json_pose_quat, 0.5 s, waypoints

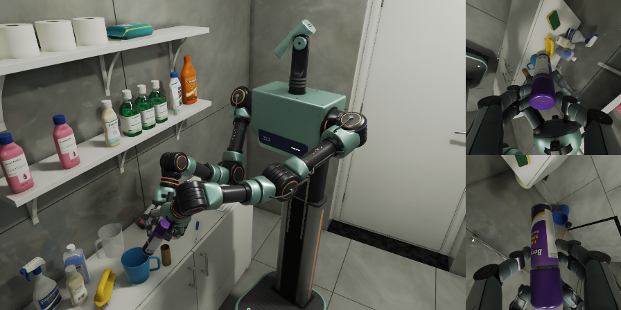R 671 -85 438, 60 31 -74, -78 43 -45, 34, tips 0 -26 144, 12 26 146, -12 26 146. L 663 -56 481, -4 -64 -77, 54 -66 52, 33, tips 0 25 145, 12 -24 146, -12 -25 146. Camera 1095 618 1135, -65 -59 -47, -67 74 0
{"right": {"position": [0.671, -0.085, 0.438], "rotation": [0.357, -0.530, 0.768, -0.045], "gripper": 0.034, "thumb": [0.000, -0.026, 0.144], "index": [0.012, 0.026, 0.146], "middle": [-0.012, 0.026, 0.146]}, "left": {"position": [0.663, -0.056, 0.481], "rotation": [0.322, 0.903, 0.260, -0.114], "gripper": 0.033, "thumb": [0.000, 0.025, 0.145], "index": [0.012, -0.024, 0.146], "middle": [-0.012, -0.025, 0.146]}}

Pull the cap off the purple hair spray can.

{"right": {"position": [0.674, -0.090, 0.428], "rotation": [0.356, -0.529, 0.769, -0.044], "gripper": 0.020, "thumb": [0.000, 0.004, 0.132], "index": [0.012, 0.001, 0.137], "middle": [-0.012, 0.001, 0.138]}, "left": {"position": [0.658, -0.046, 0.498], "rotation": [0.323, 0.902, 0.262, -0.114], "gripper": 0.018, "thumb": [0.000, -0.005, 0.132], "index": [0.012, 0.001, 0.137], "middle": [-0.012, 0.000, 0.137]}}
